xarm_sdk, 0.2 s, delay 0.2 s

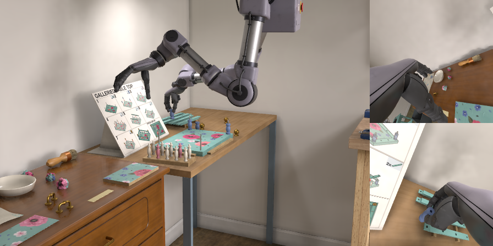R 555 -411 107, 0 0 -100, 86 -50 0, 13, tips 15 33 124, 22 63 125, 5 60 125, -12 42 56, -28 39 51. L 465 288 315, 12 33 -93, -88 -40 -26, 96, tips 15 12 123, 26 -105 124, 5 -106 125, -16 -106 122, -40 -102 103. Base. Camera -217 1869 604, 29 -93 -23, -96 -29 -1
right.set_servo_cartesian([554.8, -411.3, 107.2, 179.8, -0.2, 59.8])
right.set_gripper_position(119)
right.move_thumb(15.1, 32.9, 124.1)
right.move_index(21.9, 62.8, 125.2)
right.move_middle(5.0, 60.0, 125.0)
right.move_ring(-11.7, 42.0, 56.0)
right.move_little(-27.6, 39.4, 51.1)
left.set_servo_cartesian([465.5, 287.9, 315.5, -164.6, 14.2, -61.5])
left.set_gripper_position(850)
left.move_thumb(15.0, 12.0, 123.1)
left.move_index(25.9, -105.4, 124.4)
left.move_middle(5.0, -106.2, 125.3)
left.move_ring(-16.1, -106.3, 121.7)
left.move_little(-39.7, -102.0, 103.2)
base.move(0.0, 0.0, 0.0)

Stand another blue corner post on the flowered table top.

right.set_servo_cartesian([549.2, -441.6, 170.9, 180.0, -0.2, 59.9])
right.set_gripper_position(0)
right.move_thumb(16.7, 46.5, 119.4)
right.move_index(20.9, 55.5, 123.2)
right.move_middle(5.0, 52.9, 122.2)
right.move_ring(-11.6, 42.2, 55.8)
right.move_little(-27.4, 39.6, 50.7)
left.set_servo_cartesian([465.5, 287.9, 315.6, -164.6, 14.3, -61.5])
